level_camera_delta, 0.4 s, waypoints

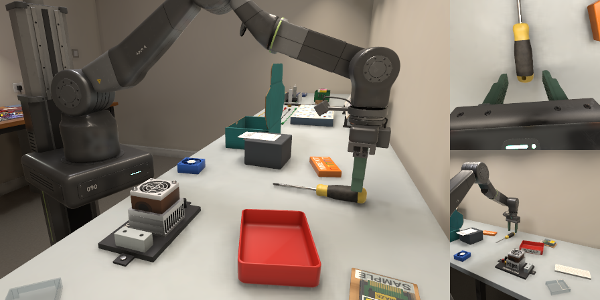R 275 238 564, 0 100 1, 46 -1 89, 58. Camera 1089, 0 29 96, 100 1 0

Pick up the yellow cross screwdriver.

R499532500500500501493
